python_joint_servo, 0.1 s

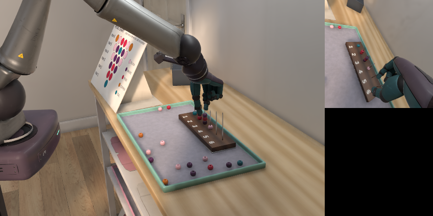R joints 7 34 20 94 33 33 -76, 570 173 132, 0 1 -100, 51 86 0, 12, tips 15 27 124, 15 66 125, 6 43 73, -10 41 65, -21 39 59. Torso joints 690. Camera 521 -921 598, -6 92 -39, 100 4 -5
arm.servo_j([0.123, 0.596, 0.358, 1.648, 0.569, 0.576, -1.322])
arm.gripper.move(0.012)
arm.move_thumb(0.015, 0.027, 0.124)
arm.move_index(0.015, 0.066, 0.125)
arm.move_middle(0.006, 0.043, 0.073)
arm.move_ring(-0.010, 0.041, 0.065)
arm.move_little(-0.021, 0.039, 0.059)
torso.move(0.690)

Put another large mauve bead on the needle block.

arm.servo_j([0.291, 0.585, 0.392, 1.760, 0.647, 0.578, -1.530])
arm.gripper.move(0.013)
arm.move_thumb(0.015, 0.028, 0.124)
arm.move_middle(0.006, 0.044, 0.074)
arm.move_ring(-0.010, 0.040, 0.065)
